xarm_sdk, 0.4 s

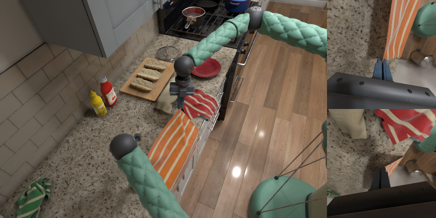R 808 1 574, 1 31 -95, -92 -37 -13, 2. L 865 373 573, -5 -4 -100, -99 14 4, 2. Base. Camera 594 642 1366, 28 -58 -76, -94 -34 -8
right.set_servo_cartesian([808.2, 0.8, 574.4, -172.2, 16.6, -65.6])
right.set_gripper_position(14)
left.set_servo_cartesian([865.5, 372.8, 573.5, 177.6, -2.8, -98.1])
left.set_gripper_position(15)
base.move(0.0, 0.0, 0.0)

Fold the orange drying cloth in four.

right.set_servo_cartesian([839.8, -3.2, 553.2, -176.3, 18.6, -69.7])
right.set_gripper_position(0)
left.set_servo_cartesian([896.8, 368.3, 552.5, 174.0, -2.6, -97.9])
left.set_gripper_position(0)
